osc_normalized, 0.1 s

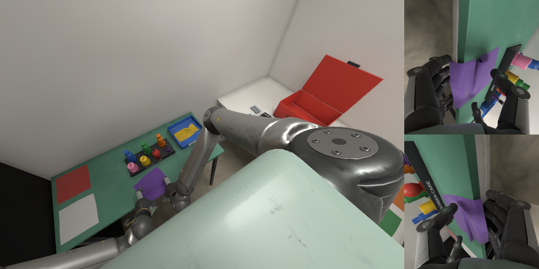R 403 -12 6, 67 8 -74, -74 7 -67, 54, tips 0 -37 145, 23 35 146, 0 35 147, -23 34 147. L 412 108 10, 67 -8 -74, 75 7 66, 75, tips 0 47 145, 23 -46 147, 0 -45 147, -23 -45 147. Base. Camera 115 -39 807, 48 -32 -82, -55 -83 0

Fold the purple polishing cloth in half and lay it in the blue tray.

[0.011, 0.000, 0.001, 0.000, 0.000, 0.000, 0.14, 0.000, 0.000, 0.000, 0.000, 0.000, 0.000, 0.000, 0.000, 0.000, 0.000, 0.000, 0.000, -0.010, 0.000, 0.024, 0.000, 0.000, 0.000, -0.10, 0.000, 0.011, 0.000, 0.000, 0.000, 0.000, 0.000, 0.000, 0.000, 0.000, 0.000, 0.000, 0.000, 0.000, 0.000]
